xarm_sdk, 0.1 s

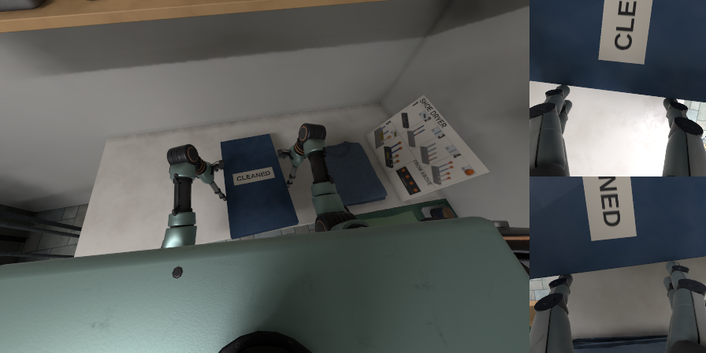R 492 -136 141, -3 29 -96, 100 5 -2, 126, tips 0 -74 146, 12 75 147, -12 74 147. L 458 152 140, 3 -29 -96, -98 -18 3, 126, tips 0 75 146, 12 -74 147, -12 -74 147. Base. Head -6 63. Camera 119 -6 835, 45 -4 -89, -10 -100 0
right.set_servo_cartesian([491.8, -136.3, 140.6, -178.7, -17.1, 92.3])
right.set_gripper_position(850)
right.move_thumb(0.0, -74.1, 146.1)
right.move_index(11.5, 74.7, 146.9)
right.move_middle(-11.5, 73.7, 146.7)
left.set_servo_cartesian([457.5, 151.5, 139.7, 178.2, -17.1, -78.8])
left.set_gripper_position(850)
left.move_thumb(0.0, 74.7, 145.6)
left.move_index(11.5, -74.3, 146.6)
left.move_middle(-11.5, -74.1, 146.5)
base.move(0.0, 0.0, 0.0)
head.move(-5.6, 63.0)

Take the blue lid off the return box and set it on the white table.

right.set_servo_cartesian([490.1, -136.2, 141.4, -178.7, -17.1, 92.1])
right.move_thumb(0.0, -74.2, 146.0)
right.move_index(11.5, 74.2, 147.3)
right.move_middle(-11.5, 73.6, 146.8)
left.set_servo_cartesian([456.1, 151.6, 140.2, 178.2, -17.1, -78.8])
left.move_thumb(0.0, 75.5, 145.2)
left.move_index(11.5, -73.8, 146.4)
base.move(-0.1, 0.0, 0.0)
